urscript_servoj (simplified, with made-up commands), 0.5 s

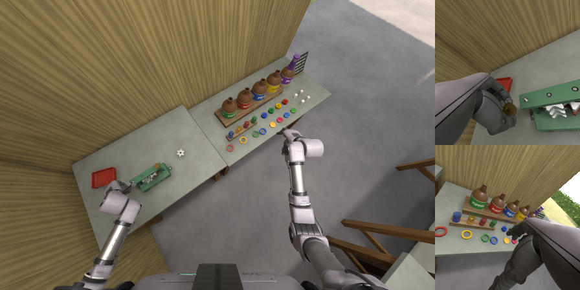R joints 5 15 100 13 -68 3, 514 -351 219, 0 0 -100, 100 0 0, 96, tips 15 -12 123, 26 105 124, 5 106 125, -16 106 122, -40 102 103. L joints -34 29 114 -13 -68 81, 278 471 172, 0 0 -100, -54 -84 0, 22, tips 14 -29 124, 22 -65 126, 5 -65 125, -12 -59 122, -31 -60 109. Torso joints 706. Base. Camera 216 0 953, 36 0 -93, 0 -100 0
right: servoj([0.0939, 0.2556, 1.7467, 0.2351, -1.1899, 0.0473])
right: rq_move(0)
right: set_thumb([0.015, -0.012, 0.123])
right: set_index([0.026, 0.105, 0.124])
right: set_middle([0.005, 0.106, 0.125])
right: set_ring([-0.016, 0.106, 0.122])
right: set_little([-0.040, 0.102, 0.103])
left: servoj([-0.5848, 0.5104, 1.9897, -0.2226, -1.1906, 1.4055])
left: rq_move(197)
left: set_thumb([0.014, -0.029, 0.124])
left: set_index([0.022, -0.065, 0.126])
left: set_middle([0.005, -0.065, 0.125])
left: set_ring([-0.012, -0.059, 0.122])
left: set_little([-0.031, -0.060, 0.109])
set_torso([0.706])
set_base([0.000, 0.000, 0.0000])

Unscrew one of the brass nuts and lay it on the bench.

right: servoj([0.0939, 0.2544, 1.7466, 0.2330, -1.1891, 0.0471])
left: servoj([-0.5865, 0.3932, 1.5723, -0.4092, -0.7008, 1.4286])
left: rq_move(236)
left: set_thumb([0.017, -0.047, 0.119])
left: set_index([0.021, -0.052, 0.122])
left: set_middle([0.005, -0.059, 0.123])
left: set_ring([-0.011, -0.060, 0.122])
set_base([0.000, 0.000, -0.0004])
